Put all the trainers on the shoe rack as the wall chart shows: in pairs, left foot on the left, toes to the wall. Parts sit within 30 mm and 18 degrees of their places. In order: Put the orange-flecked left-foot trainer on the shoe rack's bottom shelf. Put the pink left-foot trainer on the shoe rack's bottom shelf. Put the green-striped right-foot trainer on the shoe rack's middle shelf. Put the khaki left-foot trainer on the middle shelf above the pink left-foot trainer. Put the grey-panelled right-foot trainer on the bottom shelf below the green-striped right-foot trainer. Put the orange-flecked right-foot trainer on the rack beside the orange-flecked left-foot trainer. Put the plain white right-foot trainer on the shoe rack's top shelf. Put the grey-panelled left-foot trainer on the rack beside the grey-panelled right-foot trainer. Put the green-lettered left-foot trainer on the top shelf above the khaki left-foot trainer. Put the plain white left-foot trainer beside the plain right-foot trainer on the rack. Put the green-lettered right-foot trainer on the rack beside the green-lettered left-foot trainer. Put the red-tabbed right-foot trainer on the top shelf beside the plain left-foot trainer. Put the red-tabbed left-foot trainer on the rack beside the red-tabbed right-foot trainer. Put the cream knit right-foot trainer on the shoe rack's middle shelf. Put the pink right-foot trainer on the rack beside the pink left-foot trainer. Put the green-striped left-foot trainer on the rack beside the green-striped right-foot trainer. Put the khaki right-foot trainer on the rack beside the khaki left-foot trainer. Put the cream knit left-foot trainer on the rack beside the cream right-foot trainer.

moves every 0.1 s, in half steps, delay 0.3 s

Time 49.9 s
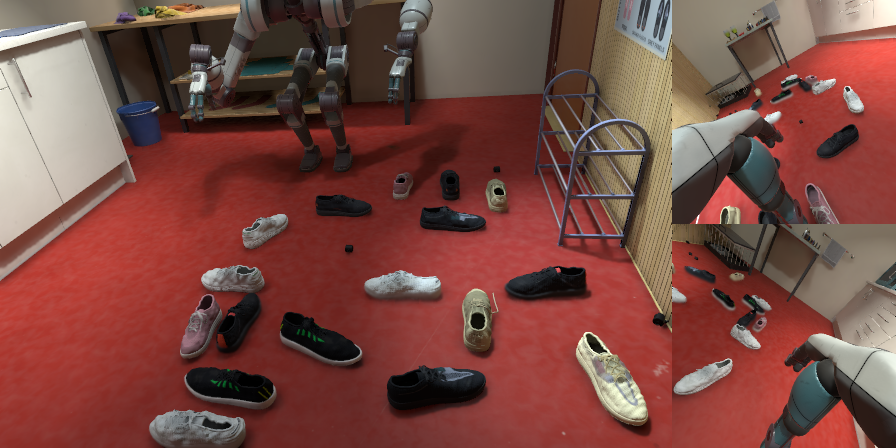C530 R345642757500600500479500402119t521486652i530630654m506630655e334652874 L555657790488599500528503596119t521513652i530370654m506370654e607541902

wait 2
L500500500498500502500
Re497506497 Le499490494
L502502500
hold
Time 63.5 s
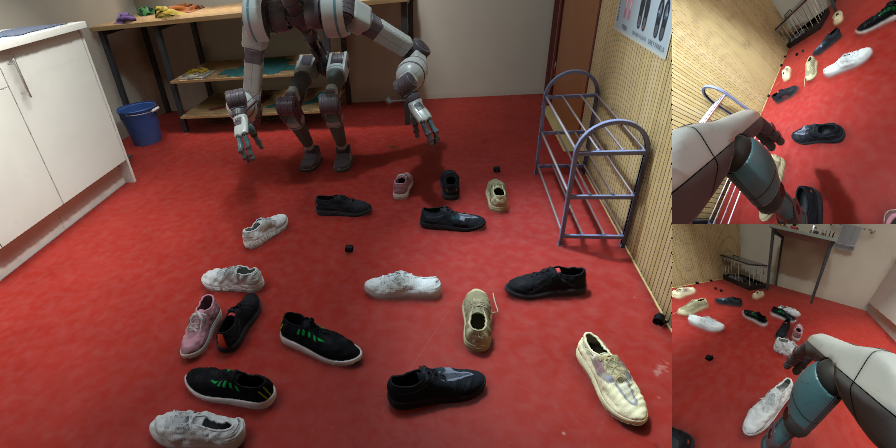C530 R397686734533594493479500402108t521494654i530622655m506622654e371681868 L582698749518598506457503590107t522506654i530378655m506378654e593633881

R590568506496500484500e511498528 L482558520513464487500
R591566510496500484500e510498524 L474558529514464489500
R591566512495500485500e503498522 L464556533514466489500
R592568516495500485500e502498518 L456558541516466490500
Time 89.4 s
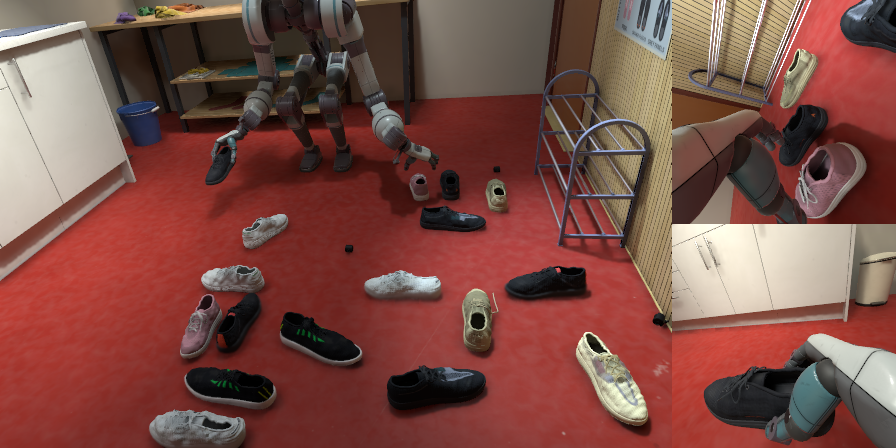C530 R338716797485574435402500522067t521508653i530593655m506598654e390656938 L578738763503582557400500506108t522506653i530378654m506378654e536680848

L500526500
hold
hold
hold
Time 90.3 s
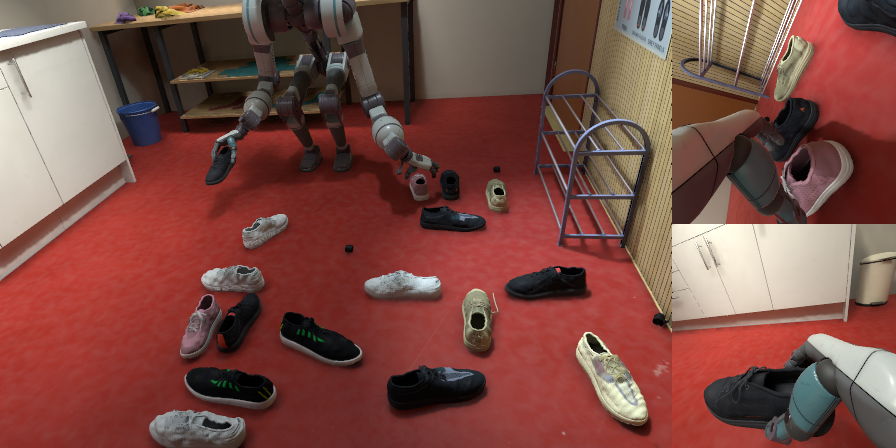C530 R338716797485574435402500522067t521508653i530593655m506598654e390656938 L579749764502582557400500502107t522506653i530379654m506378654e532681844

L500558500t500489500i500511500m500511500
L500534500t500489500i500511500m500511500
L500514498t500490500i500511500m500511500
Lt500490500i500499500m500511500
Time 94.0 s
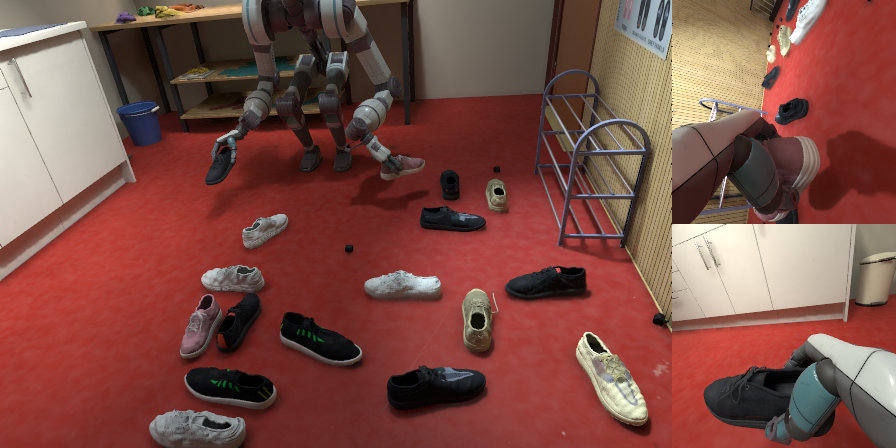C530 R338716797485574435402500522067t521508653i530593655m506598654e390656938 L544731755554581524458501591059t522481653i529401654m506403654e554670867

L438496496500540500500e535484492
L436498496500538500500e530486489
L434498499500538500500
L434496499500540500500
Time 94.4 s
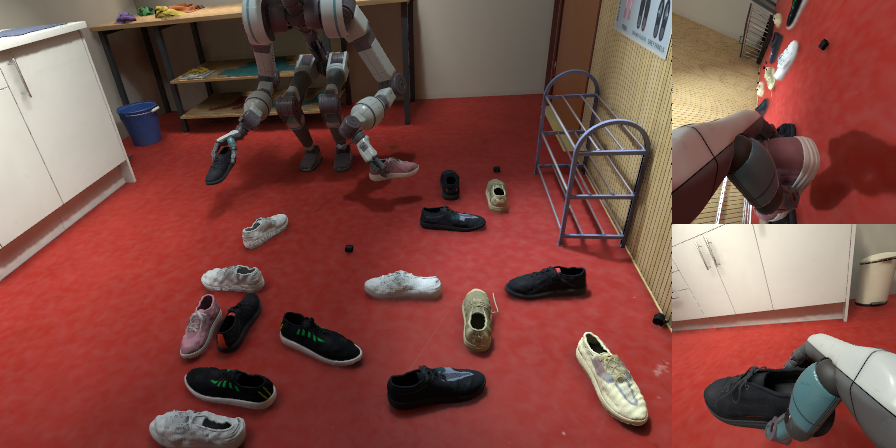C530 R338716797485574435402500522067t521508653i529593655m506598654e390656938 L531731753559581508485501599059t522481653i529401654m506403654e560666868

L433498501500540502500
L433498501500540500500
L431496501500540500500e525490476
L431496503500540500500e526490471
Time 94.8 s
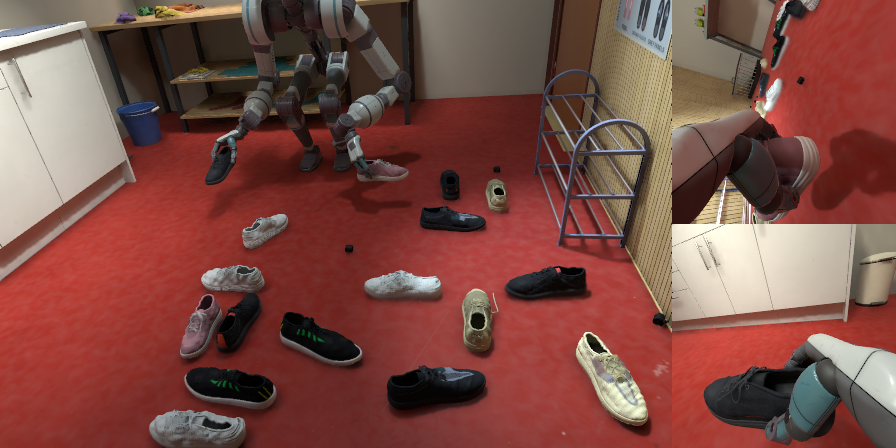C530 R338716797485574435402500522067t521507653i529593655m506598654e390656938 L517731753559580491514500599059t522481653i529401654m506403654e566664865

L430496506500538500500e524490472
L430498508500538500500
L428496508500540502500
L428496510500540502500
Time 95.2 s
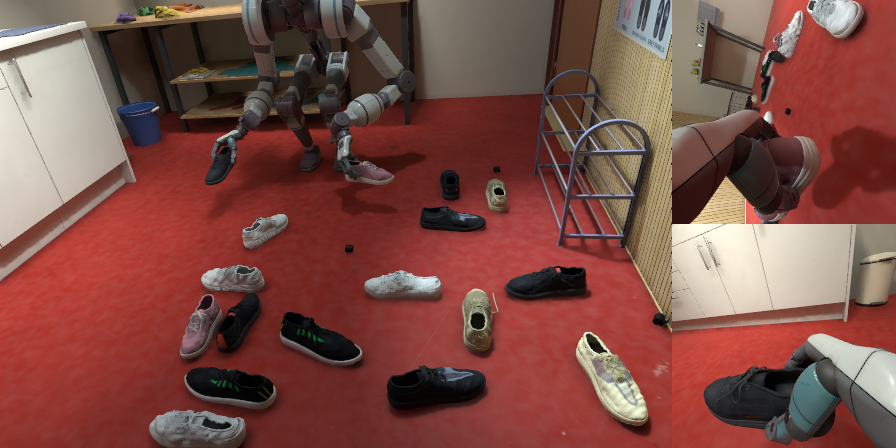C530 R338716797485574435402500522067t521507653i529593655m506598654e390656938 L502730753554580475542500591059t522481653i529401654m506403654e571662861

L429496512500540500500
L429498514500540500500e516496462
L429496514500540500500e517496455
L428496518500540502500e512496454
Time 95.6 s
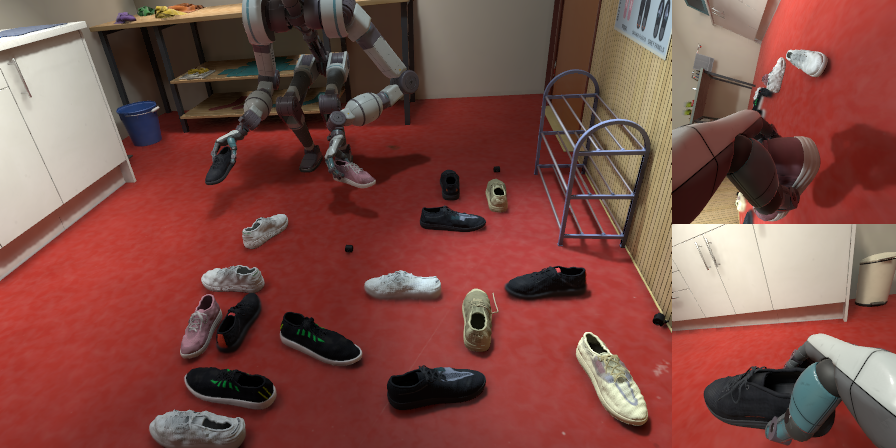C530 R338716797485574435402500522067t521507653i529593655m506598654e390656938 L486730755545580461566500575059t522481653i529401654m506403654e574660855

L428496518500540502500e510496455
L429498520500540502500e507498451
L431498522500540500500e505498448
L435496523498538500500e503498448
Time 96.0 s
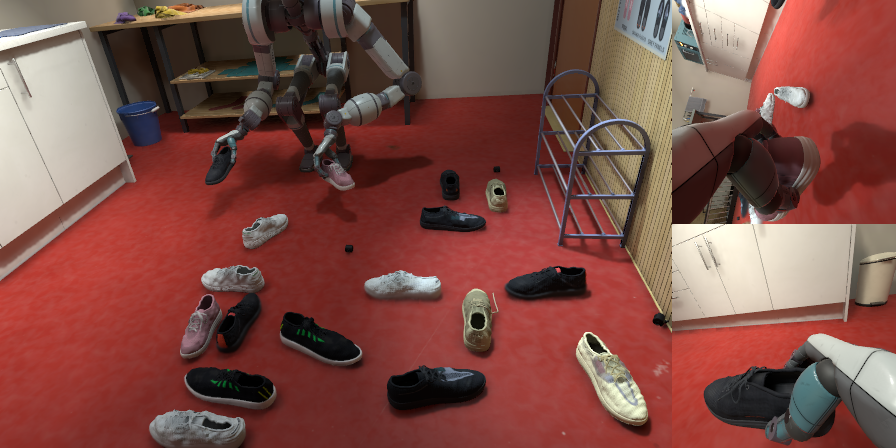C530 R338716797485574435402500522067t521507653i529593655m506598654e390656938 L471729759532580449585500553059t522481653i529401654m506403654e577660847

L439496520498534502500
L455498516500526502500
L471498509502518500500
L486498503
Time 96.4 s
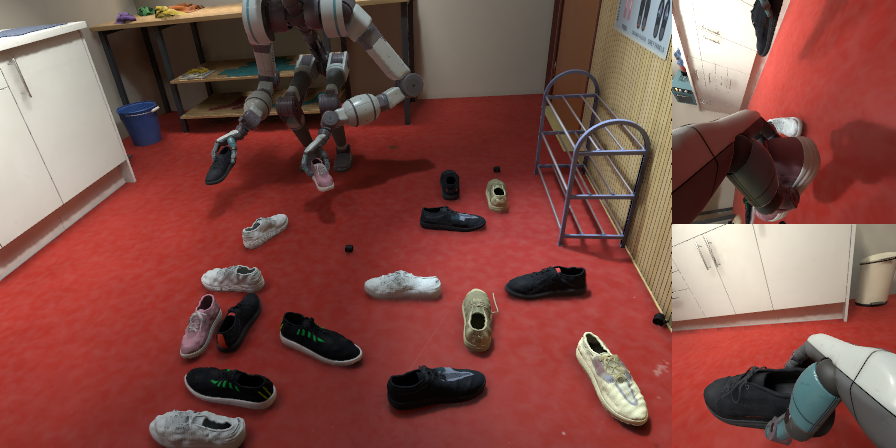C530 R338716797485574435402500522067t521507653i529593655m506598654e390656938 L456729764517580442596500528059t522481653i529401654m506403654e578660838

hold
hold
hold
hold
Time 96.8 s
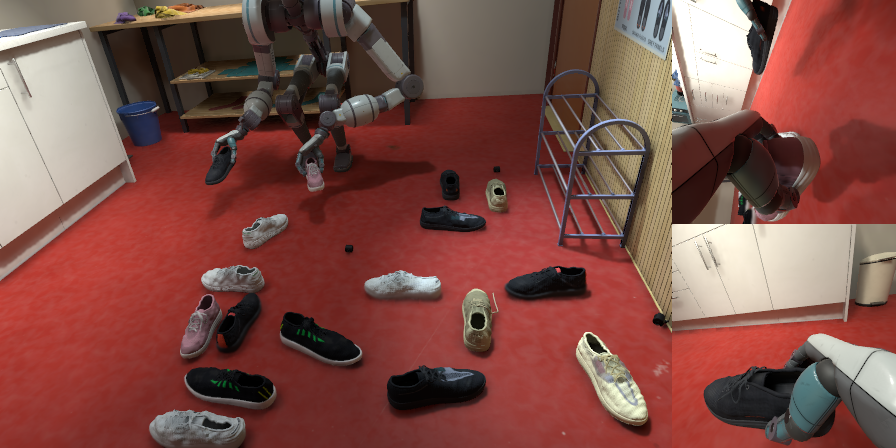C530 R338716797485574435402500522067t521507653i529593655m506598654e390656938 L450729765511580441598500517059t522481653i529401654m506403654e577660831

L500498500498500500500
B502500504
B504501511
B508503519
B511504527
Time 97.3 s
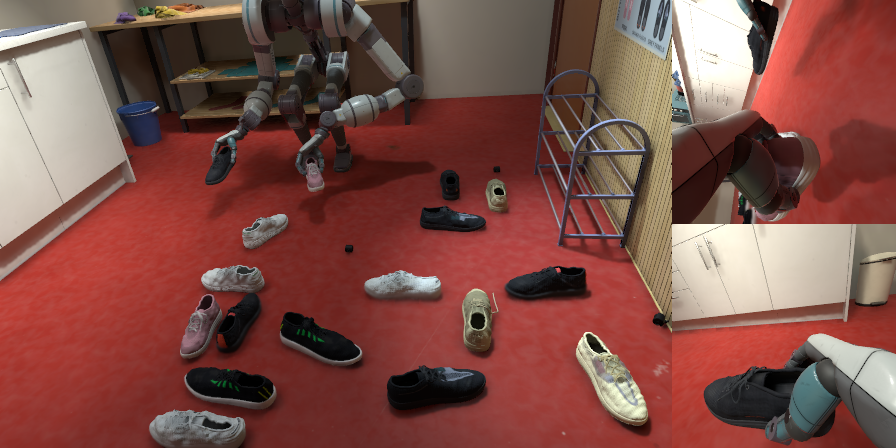C530 R338716797485574435402500522067t521507653i529593655m506598654e390656938 L451728765510580441598500517059t522481653i529401654m506403654e577660831

L500500500 B515505535
B518505543
B520507549
B523508556
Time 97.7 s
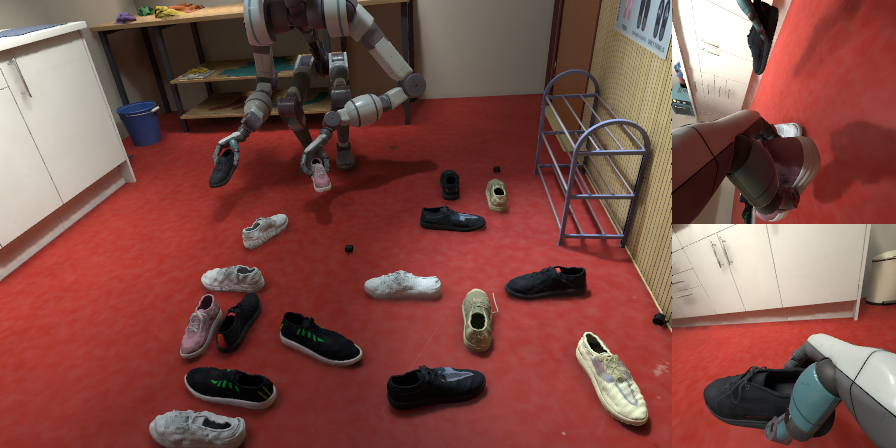C530 R345716786489574434401500516067t521507653i529593655m506598654e388656932 L459728761514580441597500524059t522481653i529401654m506403654e580660834

B525509562
B527509567
B529510571
B531511576
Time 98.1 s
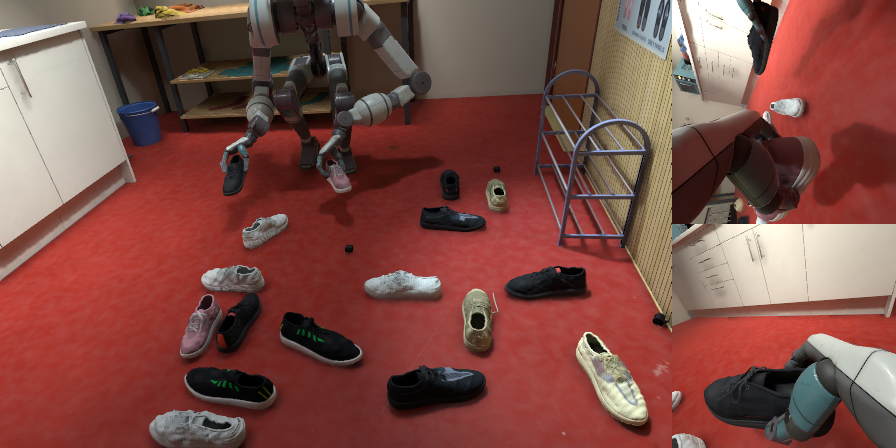C530 R363716760499574433400500501067t521507653i529593655m506598654e384656912 L479728753523580444593500538059t522481653i529401654m506403654e588660843

B533512580
B534513583
B534513584
B534513585
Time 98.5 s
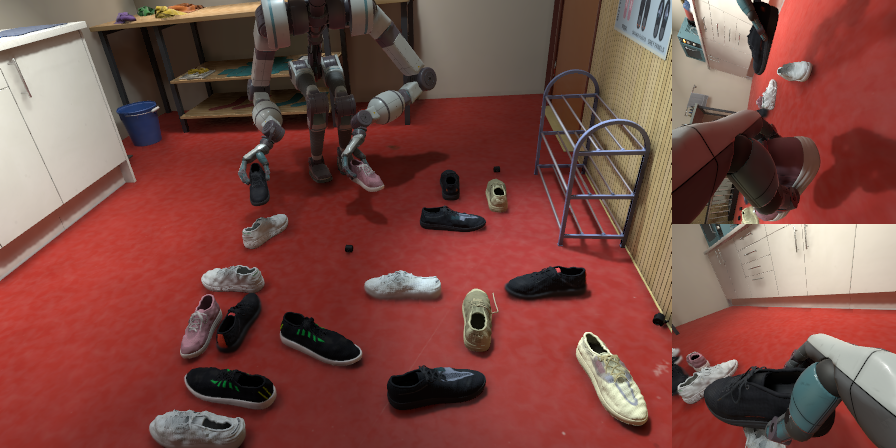C530 R395716729514574435402500480067t521507653i529593655m506598654e383656883 L510729746534580450582500557059t522481653i529401654m506403654e597660857

B535513586
B535513586
B534513585
B533512583
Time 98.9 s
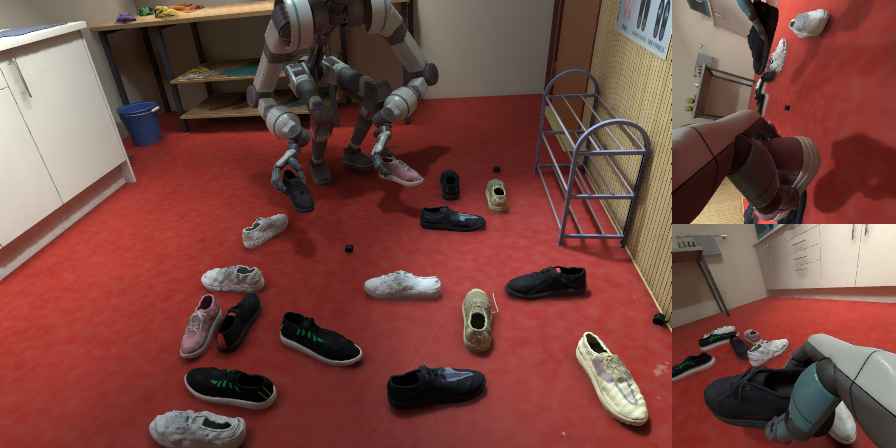C530 R439716702529574440410500456067t521507653i529593655m506598654e390656849 L546728748545580460566500575059t522481653i529401654m506403654e604660876

B532512580
B531511576
B530511572
B528510568
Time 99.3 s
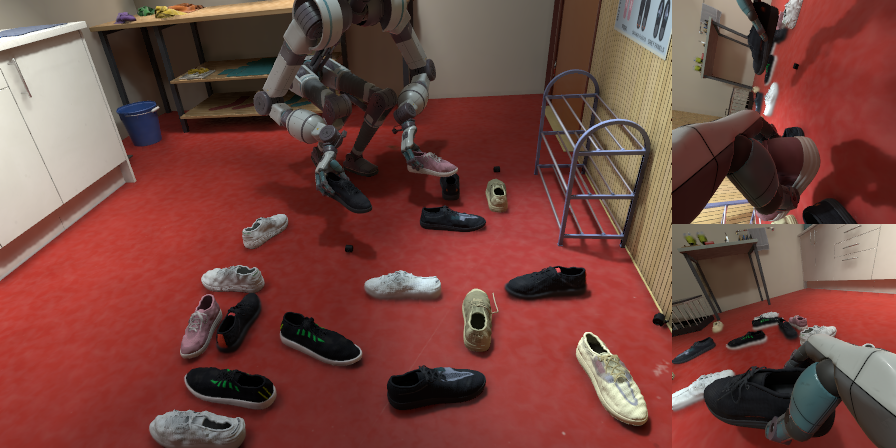C530 R488716687543574449424500435067t521507653i529593655m506598654e405656817 L581729758553580473545500589059t522481653i529401654m506403654e605660897

B526509563
B523508557
B520507550
B517506543
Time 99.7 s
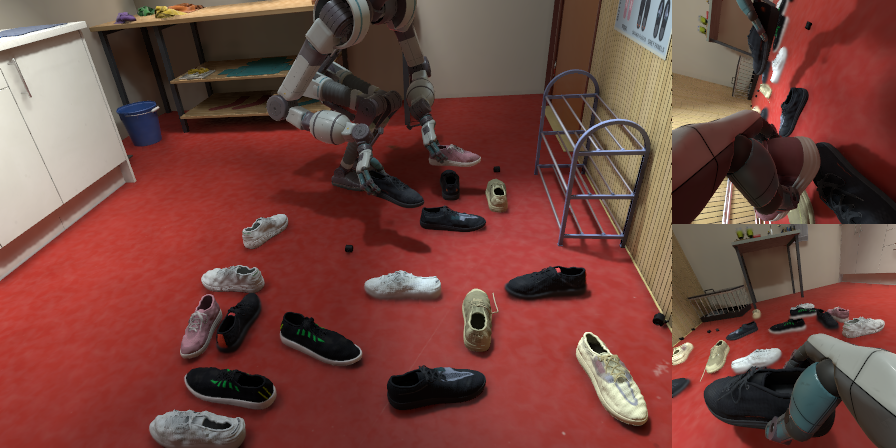C530 R532717684553575459439500421067t521507653i529593655m506598654e424656793 L608729773558580484526500597059t522481653i529401654m506404654e603660914

B515504536
B512503529
B509502521
B505502513
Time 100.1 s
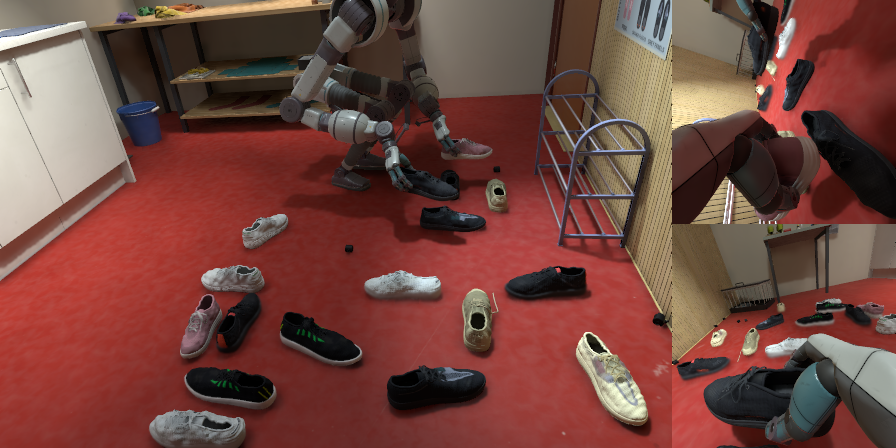C530 R561716688558575467451500413067t521507653i529593655m506598654e440656779 L624729786560580493512500599059t522481653i529401654m506404654e598660926

hold
hold
hold
hold
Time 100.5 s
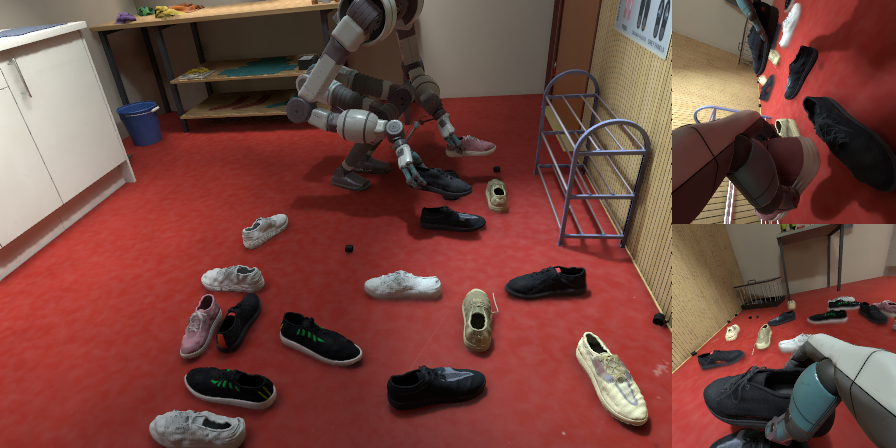C530 R573717690560575470456500410067t521507653i529593655m506598654e448656774 L630729792560580496506500600059t522481653i529401654m506404654e596660930

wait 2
Re507504528
Re520510553
Re527512563
Re528512560
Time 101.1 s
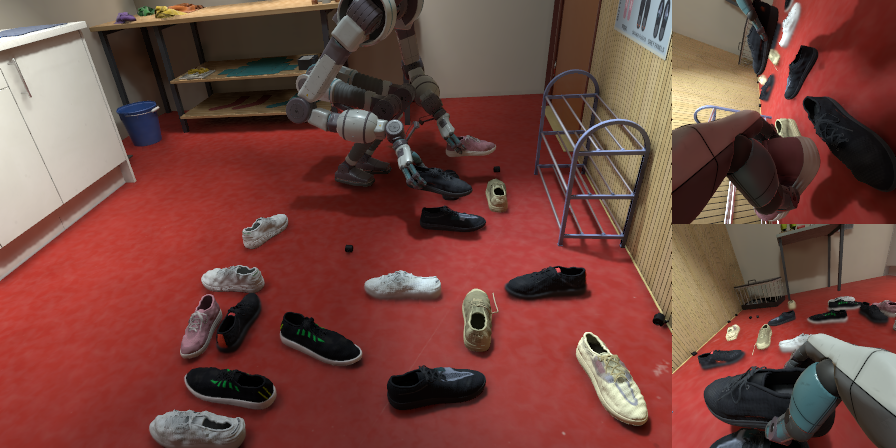C530 R572716690560574470456500410067t521507653i529593655m506598654e448656774 L630729792560580496506500600059t522481653i529401654m506403654e596660931

Re529510559
R498498501e531508558
R501500502e529508550 L502500499
R514502502499500498500e519510511 L513504496
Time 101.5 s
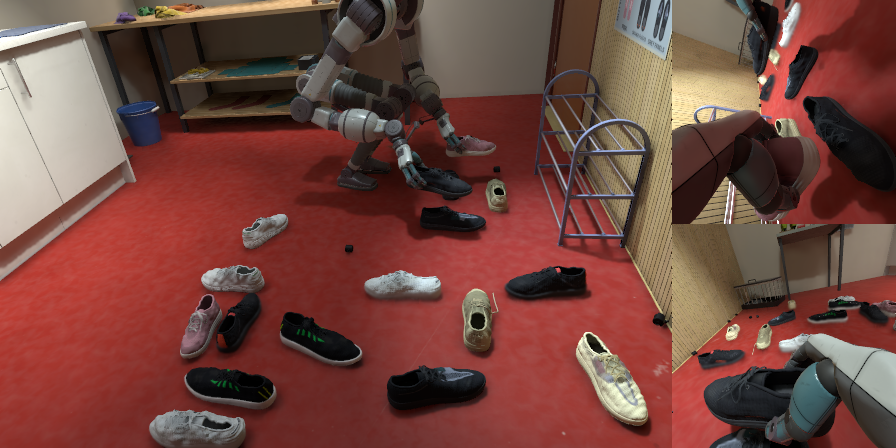C530 R572716690560575471456500410067t521507653i529593655m506598654e452658785 L630729792560580496506500600059t522481653i529401654m506403654e596660931

R536506505499498498500i501484497m500494500e506514463 L530510489499500498500
R563512506498496496500e503520416 L558522482498502496500
R588518510498492496500e513528386 L581530475499502494500
R604520515498490496500e530534380 L596530473500502496500
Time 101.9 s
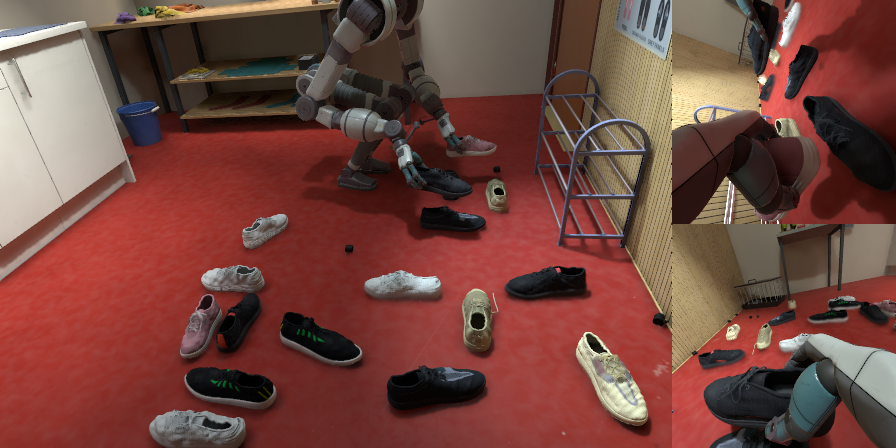C530 R573717690560574470456500410067t521507653i529593655m506598654e458660793 L631729791560580496506500600059t522481653i529401654m506403654e596660930

R607522523500490496500e547536401 L600524473498502496500
R605522531499490494500e561536443 L602514476
R601522541499490494500e566536476 L600506477
R596524553499490494500e560530468 L601500479
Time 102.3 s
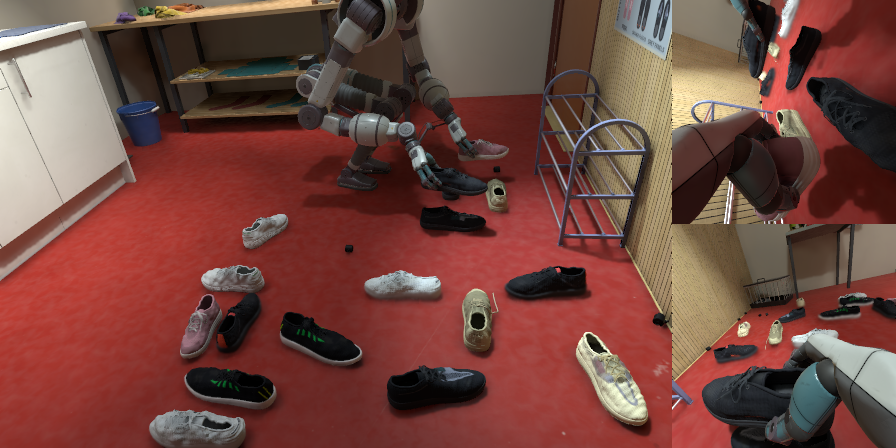C530 R593721693563573472460499408067t521508653i530593655m506598654e464668768 L649735786563578495508500600059t522481653i529401654m506404654e608662922

R587524564499490494500e554524478 L601500479
R576524576499488494500e548520498 L602500481
R568524587500488496500e542516490 L601500479
R558522594500490496500e536512469 L602500481t500475496m501509498
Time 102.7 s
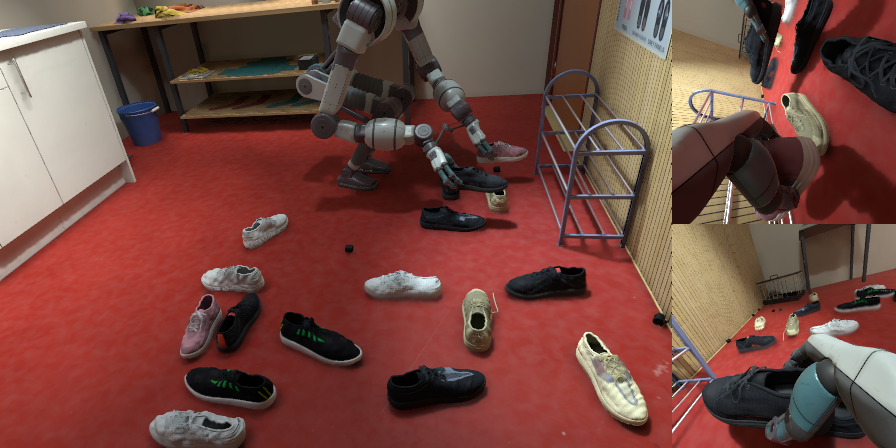C530 R612726701567570475466500406067t521508653i530593655m506598654e474673764 L668737781563577494508501600059t522481653i529401654m506404654e618661917

R551522598499490494500e537510448 L601502479
R544522601499490494500e540510437 L599502480
R541520596500490496500e549510438 L596504481
R549516576501492497500e556512470 L586508484
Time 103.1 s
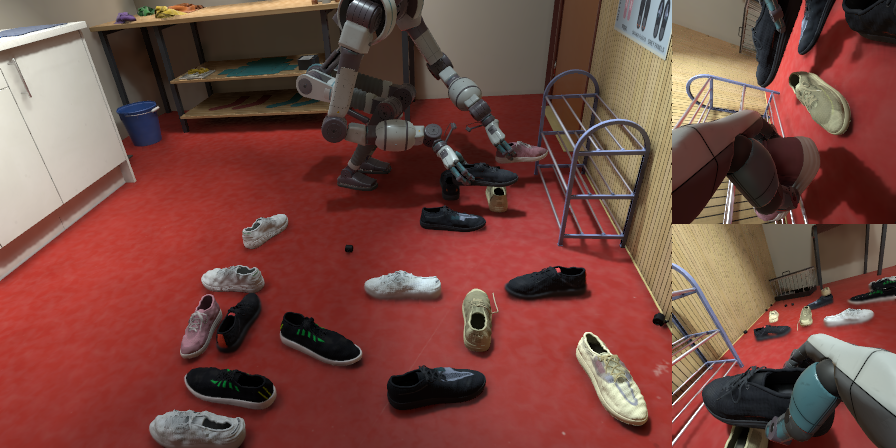C530 R627731719570568479472500404067t521508653i530593655m506598654e484677761 L690738777563577495508501600059t522481653i529401654m506404654e632657910

R562514549501494497500e561516501 L575518485
R580508518t504525499m500493499e572518511 L563526487499500503500
R592504492e584516498 L558530491
R601500479e596512481 L554532491501500502500t503474496m500509498
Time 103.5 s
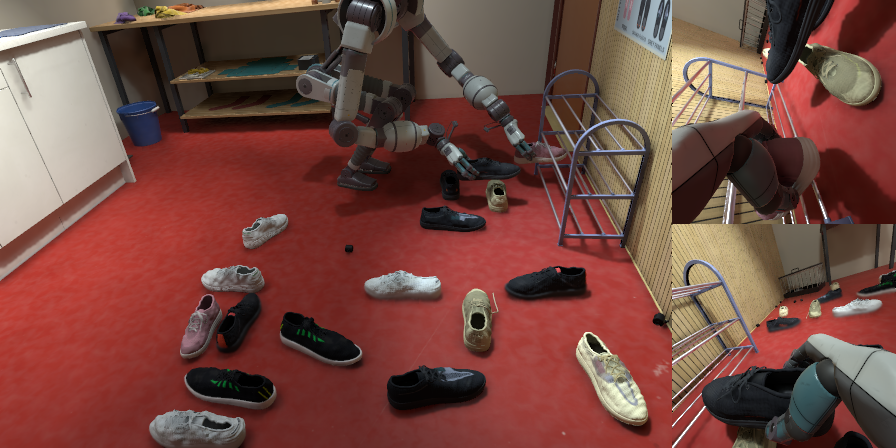C530 R638736740574566483478499402067t521508653i530593655m506598654e498681752 L712740773563577495508501600059t521481653i530402654m506403654e646652898

R601500479e596508481 L549534491502500504500t502480497i500514498m500507498
R601500479e594506491 L539528494500500504500t500493500i500505500m500502500
R601500479e593502498 L529524495t499500500i500499500m500499500
R601500479e594498500 L516516496t499500500
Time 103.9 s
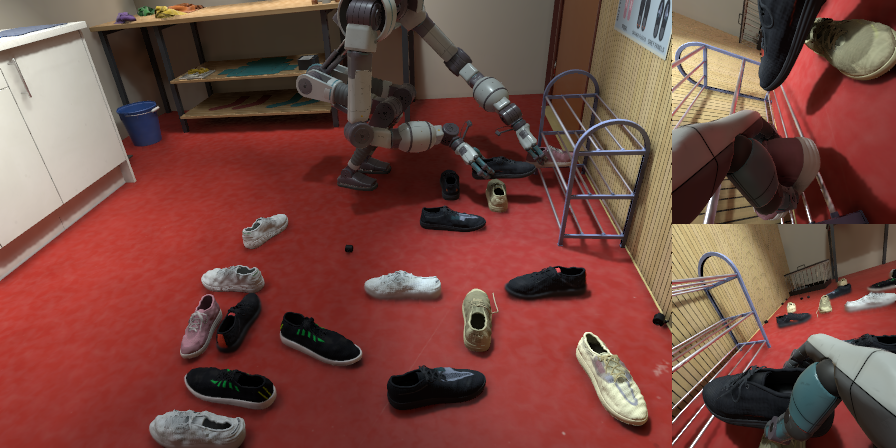C530 R658737738574565483479499402067t522507654i530593655m506598654e517683750 L724747771562578495508501600059t521481653i530402654m506404654e653649889

R598500478e594494500 L511508499t499500500i500499500m500499500
R597500479e592490501 L503504501m500499500
R593504481e593486503 L500502500t500502500i500498500m500497500
R584510481 Lt500506500i500494500m500493500
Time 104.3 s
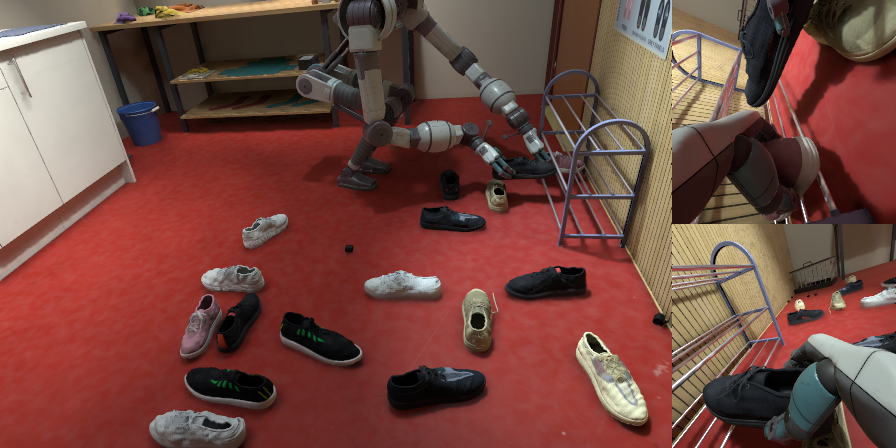C530 R680738734574565484479499402067t522507654i530593655m506598654e538683750 L730752770561579495508501600064t521484653i530399654m506402655e656648884

R574516483501498502500 Lt500509500i500490500m500491500
R564520486 Lt501507500i500493500
R557524489501500502500 Lt501503500i500498500
R551528490 Li500502500
